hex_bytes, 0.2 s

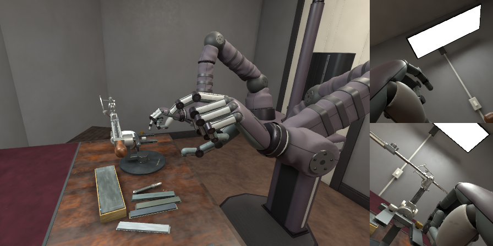R -145 342 879, -74 61 -27, -58 -79 -21, 0, tips 22 46 89, 16 42 140, 6 35 80, -9 32 71, -22 31 63. L 0 139 341, -94 33 -2, 32 94 11, 45, tips 15 1 140, 15 -84 140, 7 -35 80, -9 -32 70, -22 -32 63. Camera 500, 1 33 94, 100 -4 0

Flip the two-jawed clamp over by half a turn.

7F97DE825800800800FFF8008008008008008008008008008008008008008008007FF8007FF8008008009B1800800800800800800800800800800800800800800800
